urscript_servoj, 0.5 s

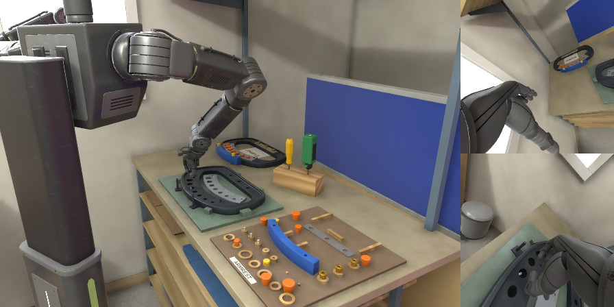R joints 79 19 -133 94 17 -20 74, 432 5 86, 0 0 -100, 50 87 0, 15, tips 14 21 90, 14 59 92, 5 37 63, -8 33 55, -18 32 50. L joints -66 79 94 128 86 -81 27, 383 402 488, 0 0 -100, -100 0 0, 81, tips 13 10 103, 18 -89 104, 3 -90 105, -11 -90 102, -24 -88 86. Torso joints 890. Base. Camera -530 -805 609, 79 52 -33, 54 -84 -2
servoj([1.3716, 0.3265, -2.3130, 1.6478, 0.2917, -0.3574, 1.2991]) # right
rq_move(209) # right
set_thumb([0.014, 0.021, 0.090]) # right
set_index([0.014, 0.059, 0.092]) # right
set_middle([0.005, 0.037, 0.063]) # right
set_ring([-0.008, 0.033, 0.055]) # right
set_little([-0.018, 0.032, 0.050]) # right
servoj([-1.1574, 1.3704, 1.6442, 2.2330, 1.5095, -1.4140, 0.4698]) # left
rq_move(0) # left
set_thumb([0.013, 0.010, 0.103]) # left
set_index([0.018, -0.089, 0.104]) # left
set_middle([0.003, -0.090, 0.105]) # left
set_ring([-0.011, -0.090, 0.102]) # left
set_little([-0.024, -0.088, 0.086]) # left
set_torso([0.890])
set_base([0.000, 0.000, 0.0000])

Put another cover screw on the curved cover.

servoj([1.3434, 0.3230, -2.3054, 1.6199, 0.2779, -0.3505, 1.2947]) # right
rq_move(229) # right
set_thumb([0.015, 0.024, 0.091]) # right
set_index([0.014, 0.053, 0.092]) # right
set_middle([0.004, 0.037, 0.063]) # right
set_ring([-0.009, 0.033, 0.055]) # right
set_little([-0.017, 0.032, 0.050]) # right
set_base([0.000, 0.000, -0.0001])
